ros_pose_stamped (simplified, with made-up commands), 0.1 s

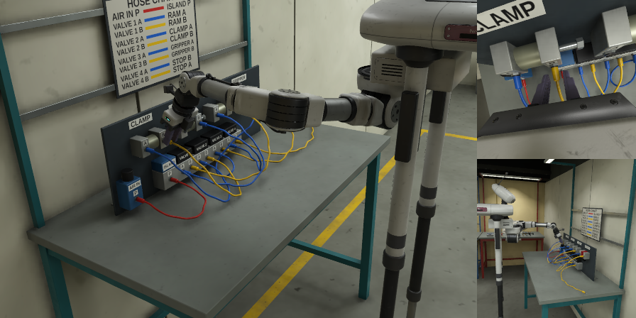R 811 248 206, 49 -1 -87, -2 -100 0, 26. Base. Camera -190 1304 769, 53 -75 -41, -83 -56 -4
pose: {position: {x: 0.8106, y: 0.2477, z: 0.2059}, orientation: {x: 0.967, y: -0.008, z: 0.254, w: 0.002}}
gripper: {position: 0.0259}
base: {forward: 0.0000, left: 0.0000, turn_left: 0.000}

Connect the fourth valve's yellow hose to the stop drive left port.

pose: {position: {x: 0.8090, y: 0.2472, z: 0.2080}, orientation: {x: 0.967, y: -0.008, z: 0.254, w: 0.002}}
